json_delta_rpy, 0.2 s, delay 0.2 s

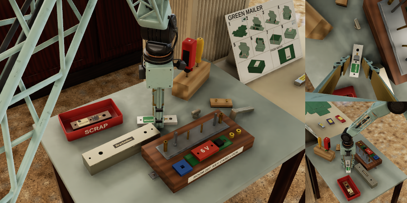R 710 544 27, 0 0 -100, -49 -87 0, 52. Base. Camera 241 -161 778, 42 66 -63, 84 -54 0

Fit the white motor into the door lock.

{"arm": {"grip": 0.19}}
